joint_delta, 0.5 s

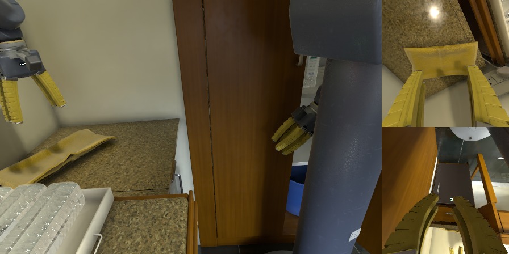R joints -29 12 -31 132 37 -79 -11, 214 4 210, 30 57 -77, -88 47 0, 31. L joints 45 96 -60 100 118 -89 71, 370 686 450, 0 0 -100, -64 77 0, 90. Camera -290 501 639, 84 -30 -45, -38 -92 -9

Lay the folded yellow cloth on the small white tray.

R500500500500501500500499 L503493515509509476525499
